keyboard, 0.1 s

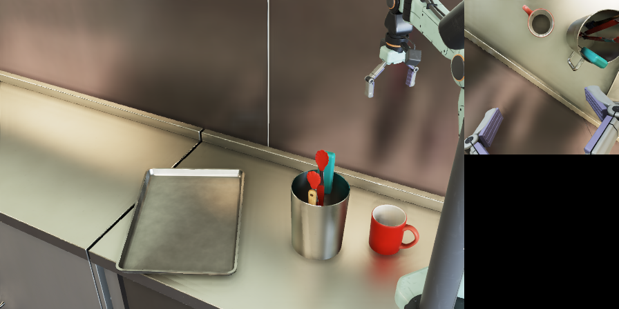R 313 605 1058, 0 100 0, -92 0 -40, 92. Camera 975, -2 58 81, 100 4 0

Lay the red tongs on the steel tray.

> a5 s2 k1 q1 l1 x4
